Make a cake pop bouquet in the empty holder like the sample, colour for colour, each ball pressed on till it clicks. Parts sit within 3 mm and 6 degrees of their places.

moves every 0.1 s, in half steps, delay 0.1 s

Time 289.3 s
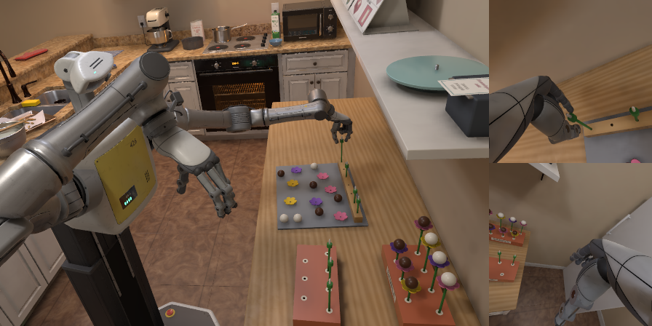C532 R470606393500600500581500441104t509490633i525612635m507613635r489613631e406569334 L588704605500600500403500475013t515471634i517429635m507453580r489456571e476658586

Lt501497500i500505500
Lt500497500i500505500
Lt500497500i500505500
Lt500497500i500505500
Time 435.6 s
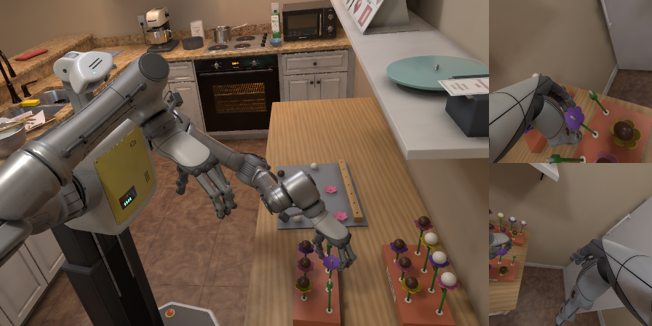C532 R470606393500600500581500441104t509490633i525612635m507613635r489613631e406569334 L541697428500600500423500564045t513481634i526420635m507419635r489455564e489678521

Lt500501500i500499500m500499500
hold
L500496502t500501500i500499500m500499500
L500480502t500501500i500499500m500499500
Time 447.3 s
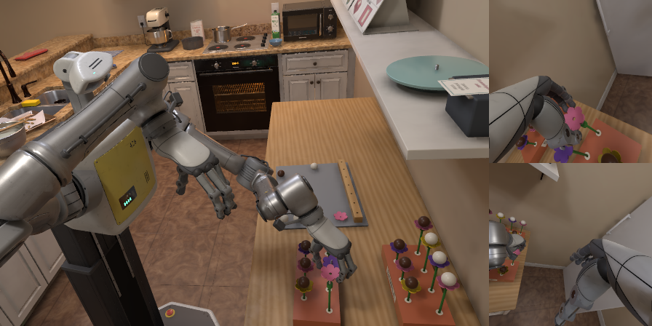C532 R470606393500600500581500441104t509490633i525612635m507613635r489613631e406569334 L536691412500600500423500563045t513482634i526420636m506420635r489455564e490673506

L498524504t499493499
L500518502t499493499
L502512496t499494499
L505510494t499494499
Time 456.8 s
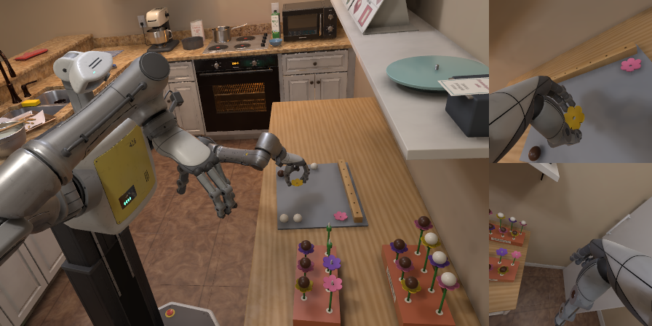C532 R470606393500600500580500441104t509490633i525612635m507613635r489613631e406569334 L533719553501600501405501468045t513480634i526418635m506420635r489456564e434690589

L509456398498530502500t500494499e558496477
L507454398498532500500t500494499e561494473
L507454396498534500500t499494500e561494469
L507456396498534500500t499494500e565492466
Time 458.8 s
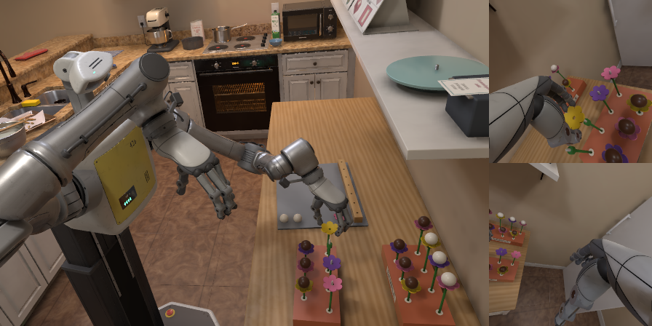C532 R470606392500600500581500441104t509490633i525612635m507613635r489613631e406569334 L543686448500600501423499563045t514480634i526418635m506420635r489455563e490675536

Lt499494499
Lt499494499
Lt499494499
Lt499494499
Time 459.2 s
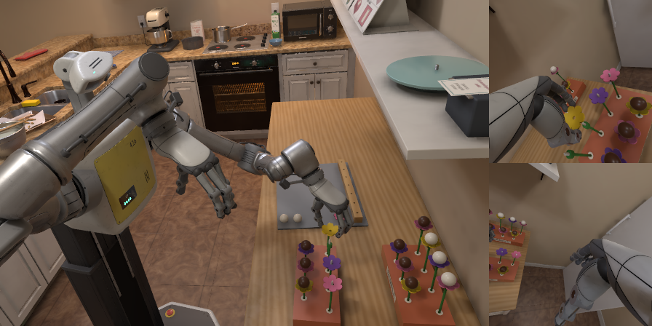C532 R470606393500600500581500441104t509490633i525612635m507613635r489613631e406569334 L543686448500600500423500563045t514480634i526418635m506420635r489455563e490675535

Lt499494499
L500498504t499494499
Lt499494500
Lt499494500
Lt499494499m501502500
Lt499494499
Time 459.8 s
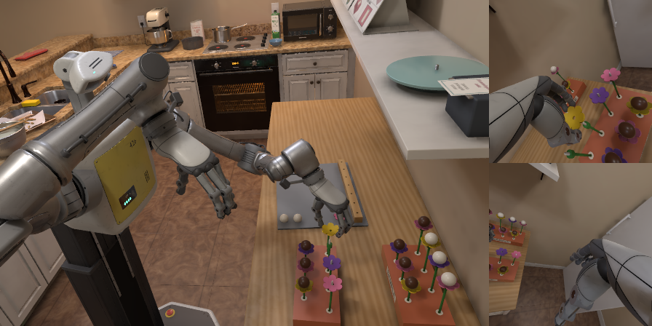C532 R470606393500600500581500441104t509490633i525612635m507613635r489613631e406569334 L544686448500600500423500563045t513480634i526418635m506420635r489455563e490675535

L498502502t499494499
L496514502t499494499
L496526502t499494499m500503499
L496530502t499494499
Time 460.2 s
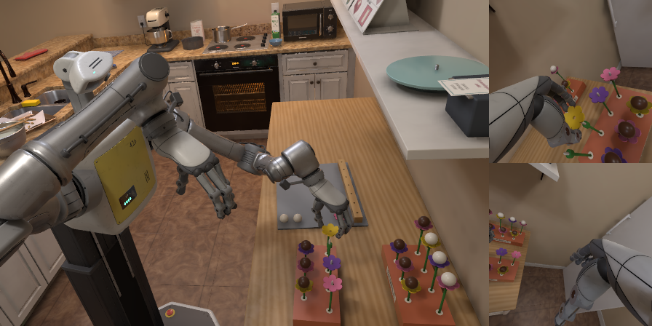C532 R470606393500600500581500441104t509490633i525612635m507613635r489613631e406569334 L543688448500600500423500563045t514480634i526418635m507419635r489455563e489676536

L496530502t499494499
L496526502t499494499
L498520502t499494499
L500516498t499494499
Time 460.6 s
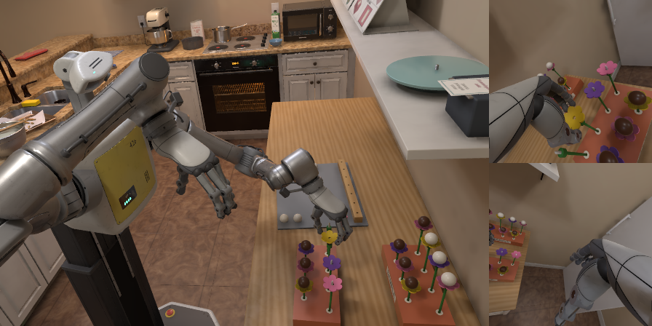C532 R470606393500600500581500441104t509490633i525612635m507613635r489613631e406569334 L543694448500600500423500563045t514480634i526418635m507419635r489455563e487679537

L499512492t499494499
L499510490t499494500
L501508490t499494500
Lt499494499
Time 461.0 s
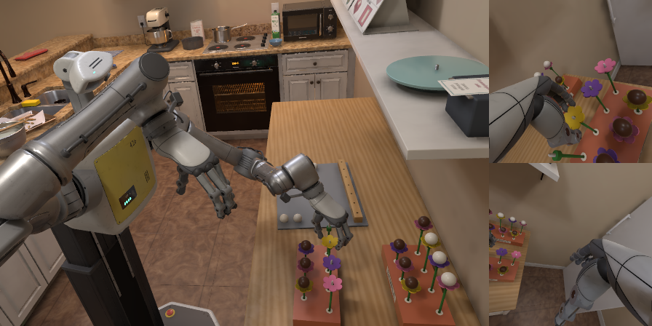C532 R470606393500600500581500441104t509490633i525612635m507613635r489613631e406569334 L543697446500600500423500563045t513480634i526418635m507420635r489455563e486680535

L498500500t499494499
Lt499494499
Lt499494499
Lt500496499m500502500
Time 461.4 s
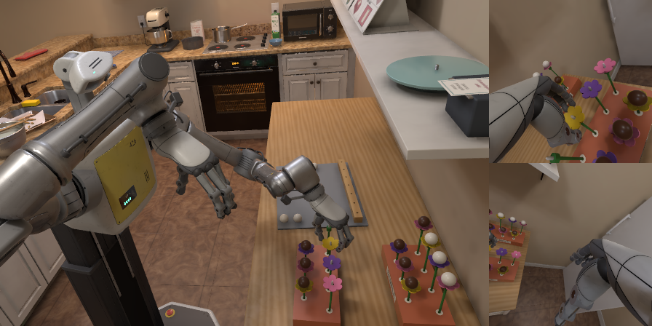C532 R470606393500600500581500441104t509490633i525612635m507613635r489613631e406569334 L543698446500600500423500563045t513480634i526418635m507420635r489455563e486680535

Lt500498500i500501500m500501500
L498500502t500501500i500499500m500499500
hold
L498496502t500501500i500499500m500499500
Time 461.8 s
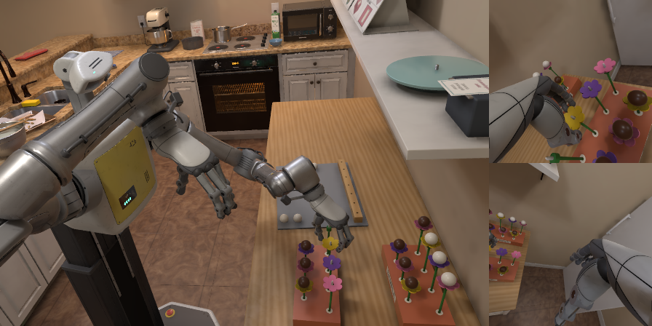C532 R470606393500600500581500441104t509490633i525612635m507613635r489613631e406569334 L543698446500600500423500563048t513482634i526417635m507418635r489455563e486680535

L498480502t500501500i500499500m500499500
L498464502t500503500i500496500m500496500
L499454506t499504500i500495500m500494500r500501502
L501450516500502500500i499496500r500501505
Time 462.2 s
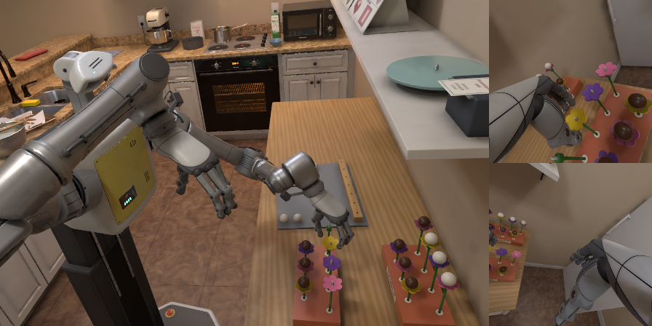C532 R470606393500600500581500441104t509490633i525612635m507613635r489613631e406569334 L543692446500600500423500563054t513484634i526414636m507415635r489455563e488678534

L502460544r500501506
L506476573r500501505
L508492595r500501503
L509504607e480498589
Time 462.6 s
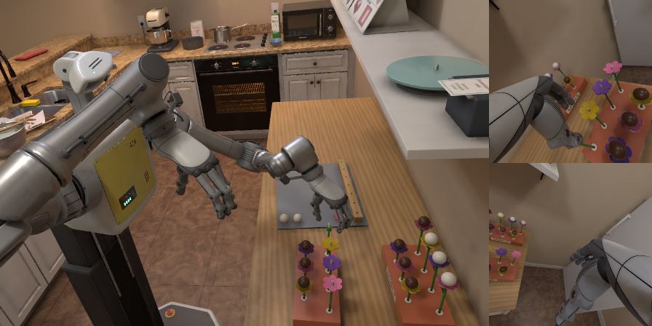C532 R470606393500600500581500441104t509490633i525612635m507613635r489613631e406569334 L545686460500600500423500564058t513486634i526412635m507412635r490457570e488676545

L509514609r500500501e472498592
L511518607
L511522605
L509524605
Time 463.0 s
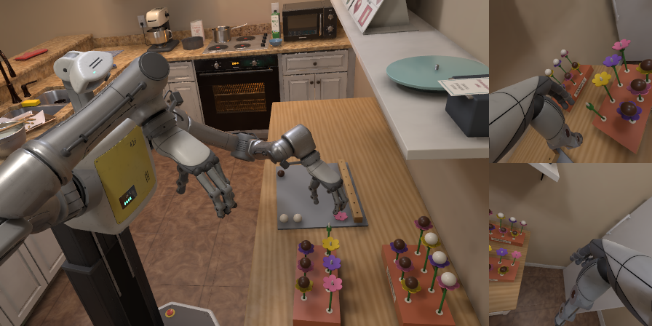C532 R470606393500600500581500441104t509490633i525612635m507613635r489613631e406569334 L547690483500600500423500564058t513486634i525412635m507412635r490457571e480676564

L509526605
L509528605
L509528605
L509526605500498500500
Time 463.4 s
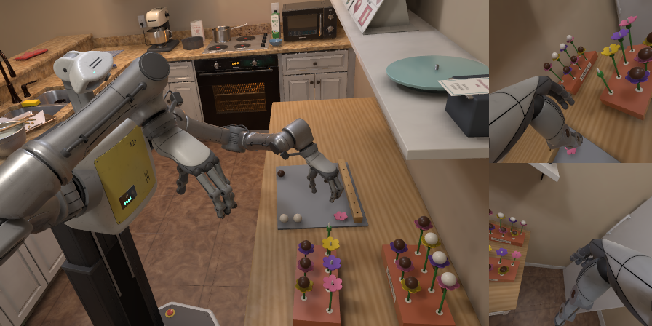C532 R470606393500600500581500441104t509490633i525612635m507613635r489613631e406569334 L549697506500600500423500564058t513486634i525412635m507412635r490457571e470674580

L509526605500496500500
L509528605500492500500
L509528603500486500500
L509528603502478500500
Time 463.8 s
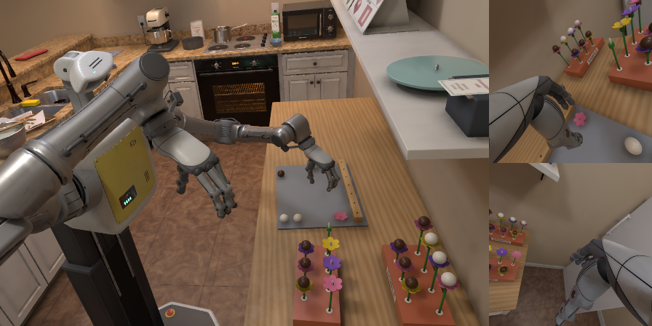C532 R470606393500600500581500441104t509490633i525612635m507613635r489613631e406569334 L551703529500600499419500559058t513486634i525412635m507412635r490457571e459672592

L507526603502474498500
L507526603502470498500
L507526603500466500500e465512513
L507528603500464500500
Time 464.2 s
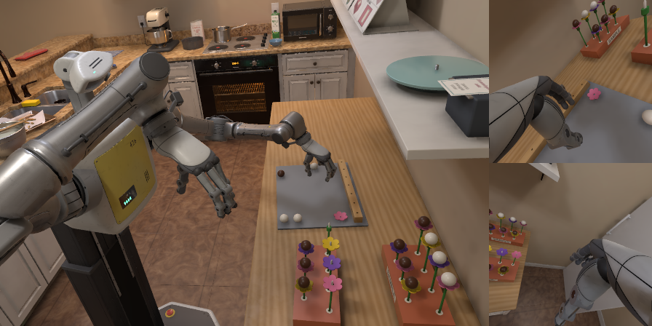C532 R470606393500600500581500441104t509490633i525612635m507613635r489613631e406569334 L553709552500600499408500540058t513486634i525412635m507412635r490457571e450672597

L509528603502462500500
L509526603502462500500
L509526601502462498500
L507528601502464498500
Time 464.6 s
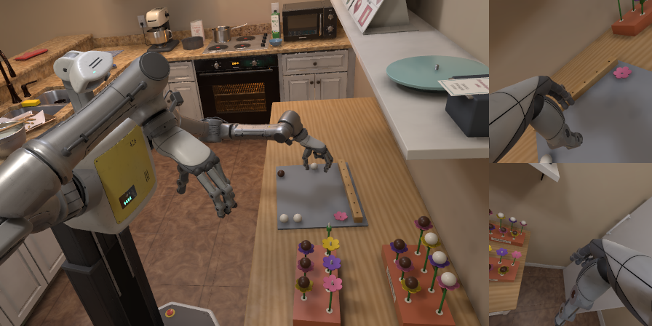C532 R470606393500600500581500441104t509490633i525612635m507613635r489613631e406569334 L555715574500600499401500513058t513486634i525412635m507412635r490457571e444674599

L509528601502466500500
L509526601502468500500
L507526599502470498500
L506524591502474498500
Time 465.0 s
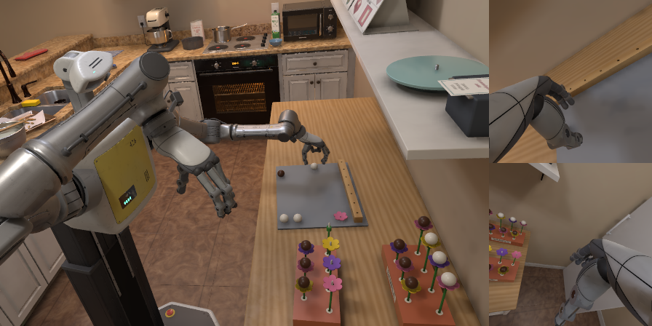C532 R470606393500600500581500441104t509490633i525612635m507613635r489613631e406569334 L556722597500600499401500490058t513486634i525412635m507412635r490457571e443675599

L506518571502480500500
L504510545502488500500
L502504520
L499498506
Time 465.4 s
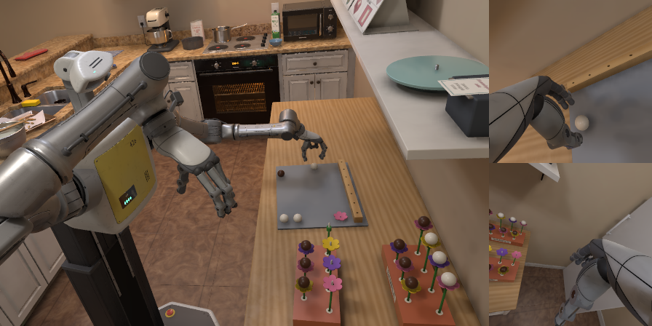C532 R470606393500600500581500441104t509490633i525612635m507613635r489613631e406569334 L558725608500600500402500480058t513486634i525412635m507412635r490457571e444675598

hold
hold
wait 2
L498496496
L497496494
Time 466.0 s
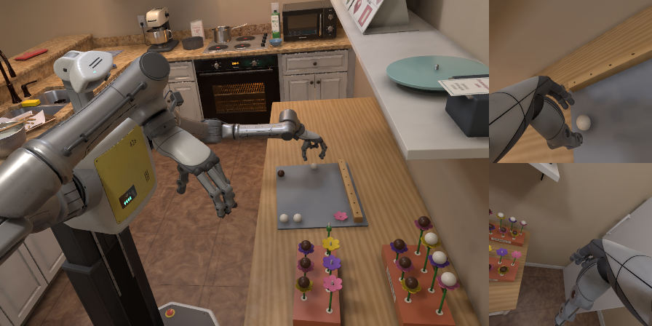C532 R470606393500600500581500441104t509490633i525612635m507613635r489613631e406569334 L558725608500600500402500480058t513486634i525412635m507412635r490457571e444675598

hold
hold
hold
L500508498t501496500i500503500m500503500
L500520498t501495500i500505500m500505500
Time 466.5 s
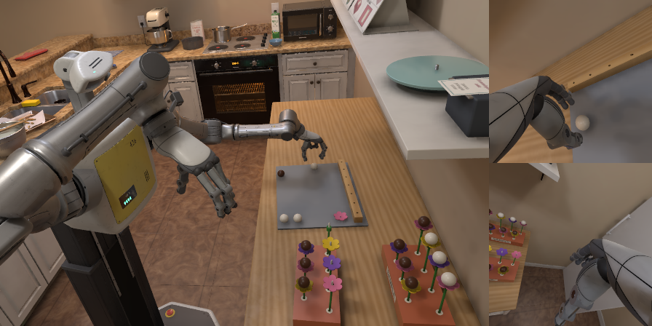C532 R470606393500600500581500441104t509490633i525612635m507613635r489613631e406569334 L557725608500600500402500480058t513486634i525412635m507412635r490457571e444675598

L500528498i500505500m500505500
L498530498t501496500i500505500m500505500
L498526498t501496500i500505500m500505500
L496520500i500505500m500505500
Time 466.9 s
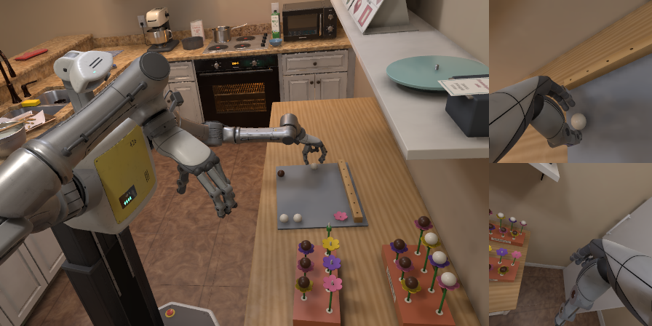C532 R470606393500600500581500441104t509490633i525612635m507613635r489613631e406569334 L558732607500600500402500480046t513481634i525418636m507419635r490457571e445678595

L496510500t501496500i500505500m500505500
Lt501496500i500505500m500505500
L498498498t501496500i500505500m500505500
L498498498t501496500i500505500m500505500
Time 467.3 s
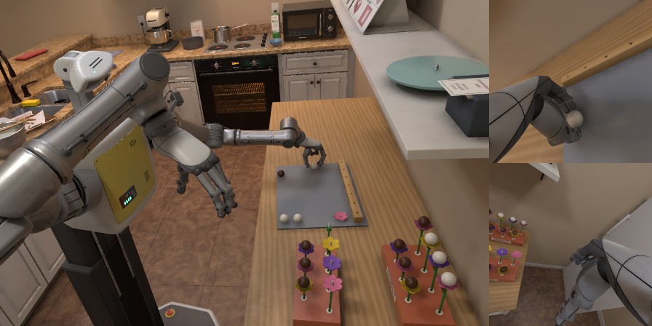C532 R470606393500600500581500441104t509490633i525612635m507613635r489613631e406569334 L558734608500600500402500480035t514476634i525425636m507425635r490457571e445679595

Lt501496500i500505500m500505500
Lt501496500i500505500m500505500
Lt501496500i500506500m500505500
Lt500499500i500501500m500501500
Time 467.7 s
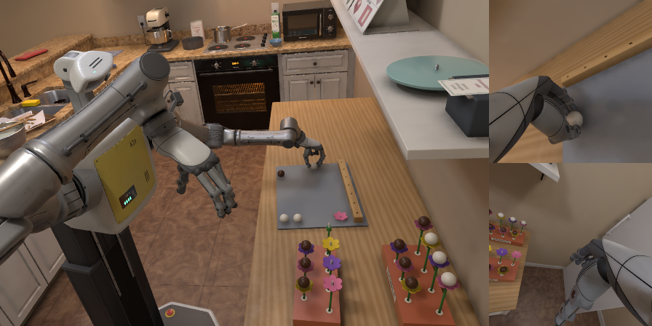C532 R470606393500600500581500441104t509490633i525612635m507613635r489613631e406569334 L558734608500600500402500480026t515472634i526430636m507430635r490457571e445679595

Lt500493499i500503499m500502499
Lt501486497i499505498m500505498r500500497
Lt502482495i499508497m500508496
Lt501484495r500500497
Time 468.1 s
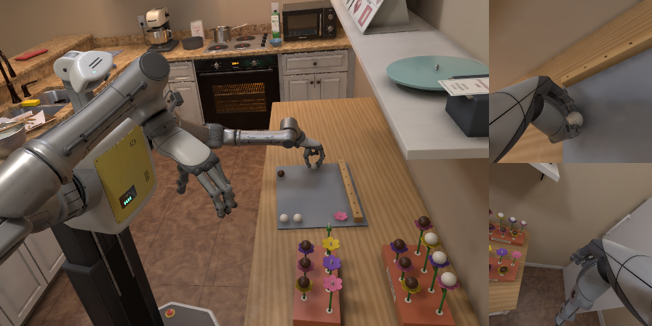C532 R470606393500600500581500441104t509490633i525612635m507613635r489613631e406569334 L558734608500600500402500480023t515470634i526432635m507431635r490456569e445679595

Lt501483495i499510497m499510496r500500497
Lt501484496m499509497r500500497
L498494500t501484496i498509498r500500497
L498482498t501484495r500499497
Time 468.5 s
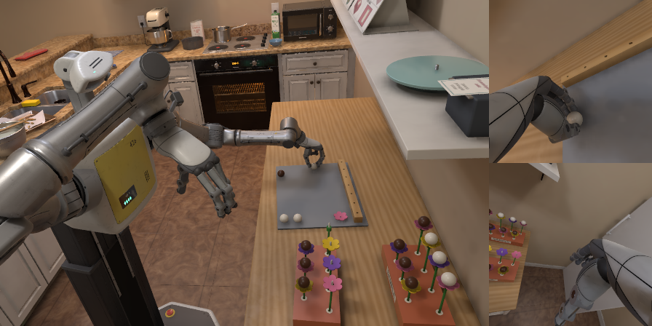C532 R470606393500600500581500441104t509490633i525612635m507613635r489613631e406569334 L558734608500600500402500480020t515469634i526434635m507433635r490456566e445679595

L497466494t501483495i498507498r500499497
L494456473500502500500t501484495r500499497
L492452451500506500500t501484496
L490450427500508500500t501485496i499508498r499499498
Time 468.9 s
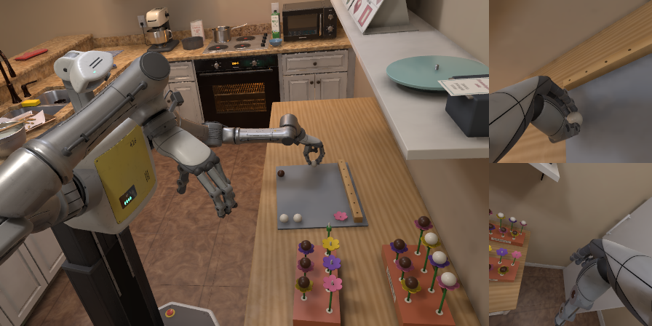C532 R470606393500600500581500441104t509490633i525612635m507613635r489613631e406569334 L558727604500600500402500481019t516468633i525434635m506433635r490455562e444677597

L488452413500508500500t500485496
L486456402500510500500t500485496r500498499
L487458398500510500500t500485496
L485458394498510502500t500485496r500499500
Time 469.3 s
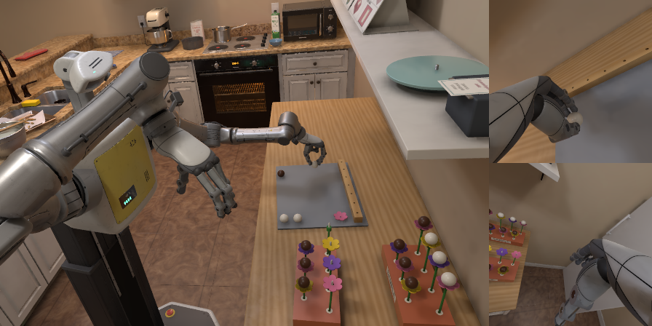C532 R470606393500600500580500441104t509490633i525612635m507613635r489613631e406569334 L556718585501600501401501487018t515468634i526434635m506433635r489454560e444679596

L485458392498512502500t500485496
L487458392498512500500t500485496
L485458392500512500500t500485496
L485458392500512500500t500485495
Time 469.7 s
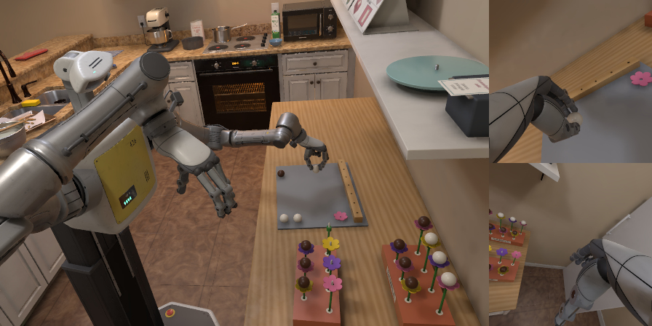C532 R470606393500600500581500441104t509490633i525612635m507613635r489613631e406569334 L553709562501600501400501495018t515468634i526434635m506433635r489453560e448681592

L485458392498514502500t500485495
L485458392498514502500t500485495
L487458394500514500500t499485496
L487458394500514500500t499485496
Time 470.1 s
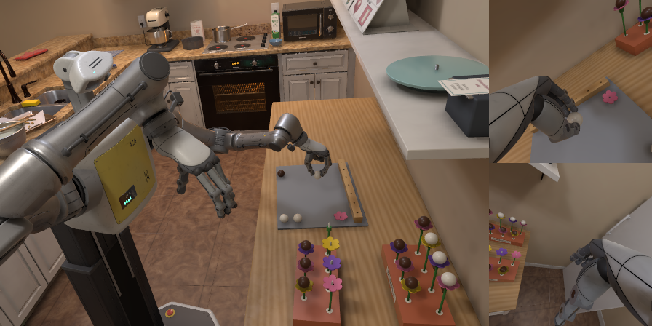C532 R470606393500600500581500441104t509490633i525612635m507613635r489613631e406569334 L551702542500600500400500504018t516468633i526434636m506433635r489453560e454681587

L485458394498514502500t499485496
L485458394498514502500t499485496
L485458394498514500500t499485496
L485458394500514500500t499485496
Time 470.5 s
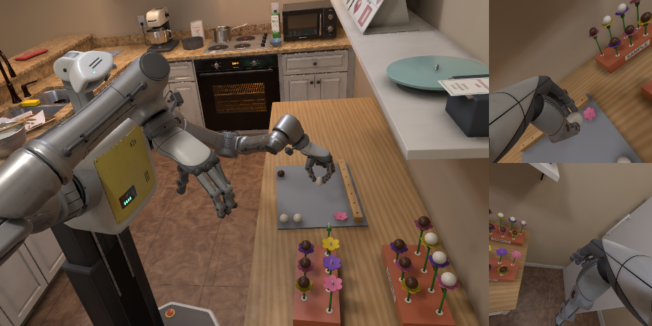C532 R470606393500600500581500441104t509490633i525612635m507613635r489613631e406569334 L549692516500600500401500515018t515468634i526434635m506433635r489453560e468681574

L485460394500514500500t499485496e558488439
L485464392498514500500t499485495e554486434
L485468392498514500500t499485495
L485474390500514500500t499485495
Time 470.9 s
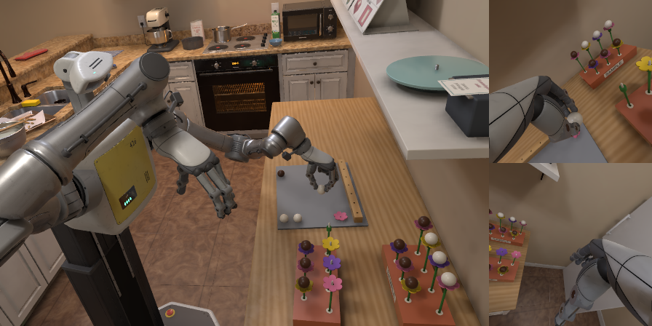C532 R470606393500600500581500441104t509490633i525612635m507613635r489613631e406569334 L546684493500600500403500525018t516468634i526434635m506433635r489453560e479679560

L485480390500512500500t499485496
L485486390498512500500t498485496
L484492390498512500500t498485496
L484498388498512500500t498485496
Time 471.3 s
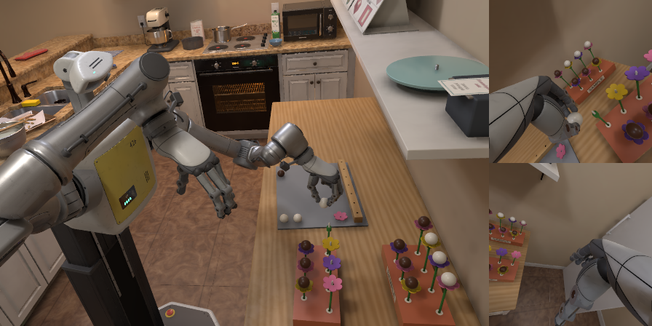C532 R470606393500600500581500441104t509490633i525612635m507613635r489613631e406569334 L544681469500600501406500534018t515468634i526434635m506433635r489453560e487677542

L484502388500512500500t498485496
L484504390500510500500t498485496
L485504390498510500500t498485495
L485504390498510500500t498485495
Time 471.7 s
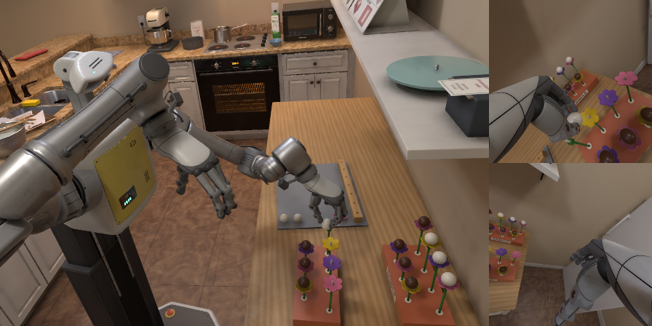C532 R470606393500600500581500441104t509490633i525612635m507613635r489613631e406569334 L542682448500600501409499541018t515468634i526434635m506433635r489453560e490676528

L485504390498510500500t498485495e507480420
L485504394498508498500t498485496e503478422
L486504402498506498500t498485496e498480426
L489502425498506500500t498485496
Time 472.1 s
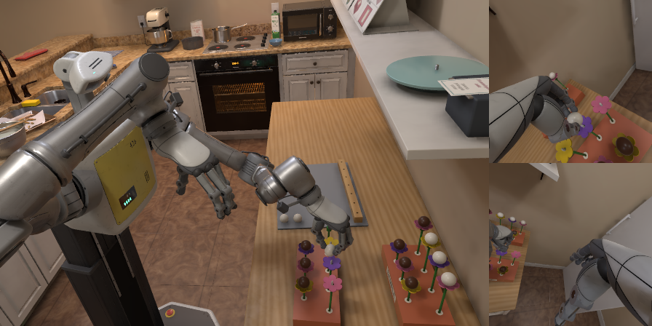C532 R470606392500600500581500441104t509490633i525612635m507613635r489613631e406569334 L539683421500600501412499548018t515468634i526434635m506433635r489453560e492671506

L492500449t498485496
L496498478t497485496
Lt497485495
Lt497485495
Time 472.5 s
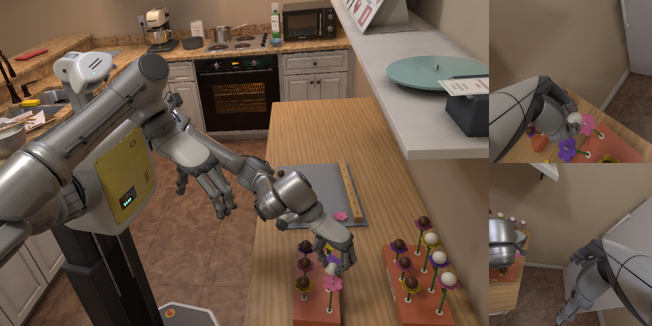C532 R470606392500600500581500441104t509490633i525612635m507613635r489613631e406569334 L538684411500600501413499549018t515468634i526434635m506433635r489453560e491669500

Lt497485495
Lt497485496
Lt497485496
L500500504t497485496
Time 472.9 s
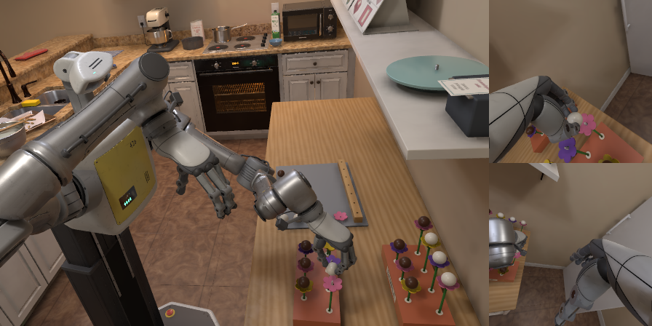C532 R470606393500600500581500441104t509490633i525612635m507613635r489613631e406569334 L538684411500600501413500549018t515469634i526434635m506433635r489453560e491669501

L499500506t497485495m500507497
Lt497485495
Lt497485495
Lt497485496
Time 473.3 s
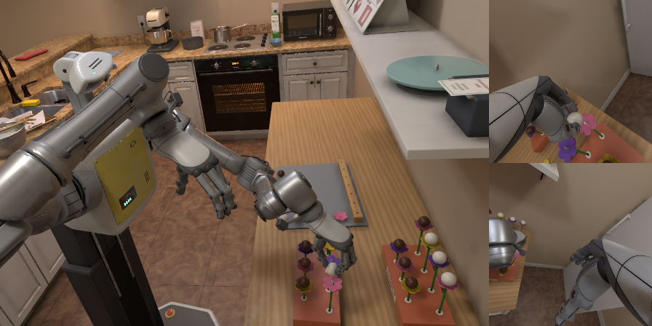C532 R470606393500600500581500441104t509490633i525612635m507613635r489613631e406569334 L538684411500600500413500549018t516468633i526434635m507433635r489453560e491669501

Lt496485496
L498502502t496485496
L498514498t496485496e500498502
L499524494t496485495e505494506
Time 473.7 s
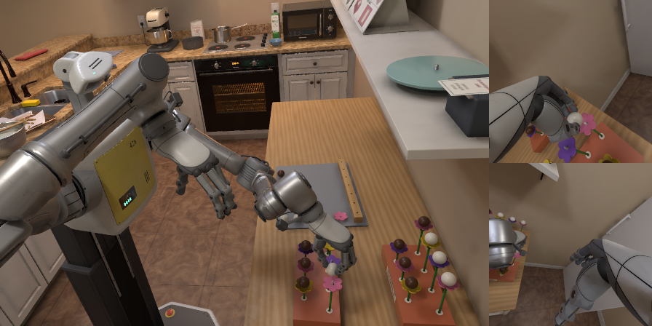C532 R470606392500600500581500441104t509490633i525612635m507613635r489613631e406569334 L538685411500600500413500549018t515469634i526434635m507433635r489453560e491670501

L500526496t496485495e507494509
L500522500t496485495e503498508
L498516502t496485496
L498512504t496485496
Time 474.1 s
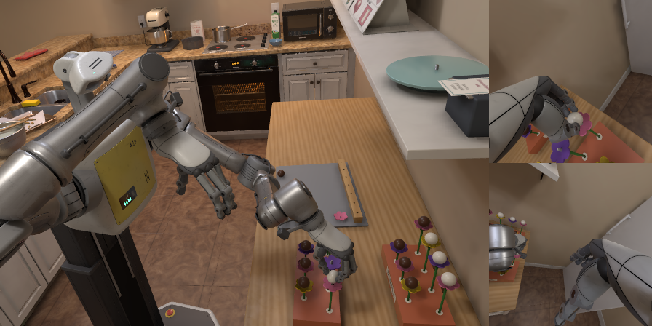C532 R470606393500600500581500441104t509490633i525612635m507613635r489613631e406568334 L538691410500600501413500549018t515468633i526434635m507433635r489453560e492669503

Lt496485496
Lt496485495
Lt496485495
Lt496485495
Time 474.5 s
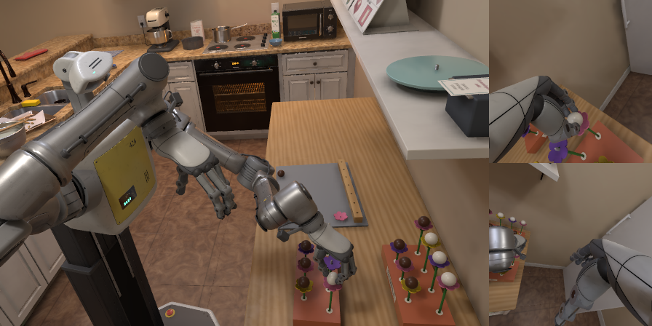C532 R470606393500600500581500441104t509490633i525612635m507613635r489613631e406569334 L538692410500600500413500549018t515468633i526434635m507433635r489453560e491670503

L498500504t495485496
L493504509t495485496
L491510511t495485496
L493514509t495485495
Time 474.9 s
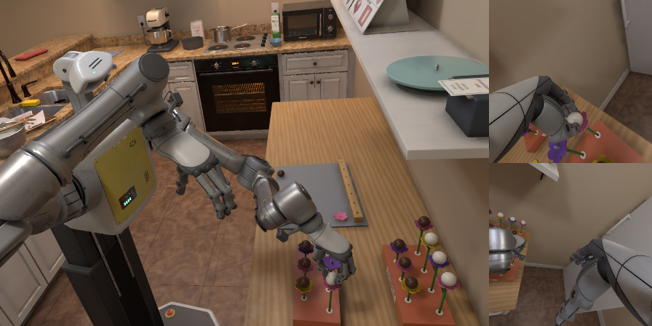C532 R470606392500600500581500441104t509490633i525612635m507613635r489613631e406569334 L537693411500600500413500549018t515469634i526434635m507433635r489453560e491671504

L497516506t495485495
L498522504500500500500t495485496
L500530504t495485496i499507497
L500536504t495486496m500506498
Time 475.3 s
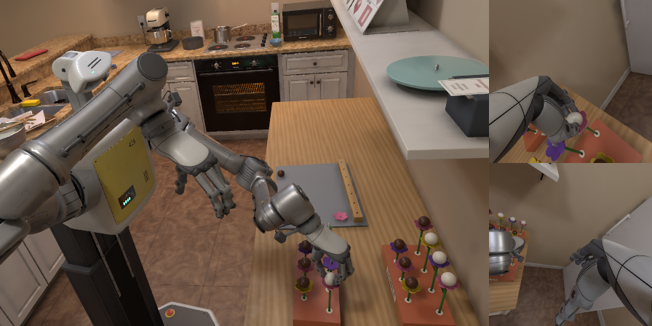C532 R469606393500600500581500441104t509490633i525612635m507613635r489613631e406569334 L537694411501600500413501549018t515469633i526435635m507434634r489453560e490672505

L500538504t501484496m500507498
Lt501484496m500506499
L499530506t501487497i499504499m500504500
L499520506t501490498i499503500m500503501r500501501
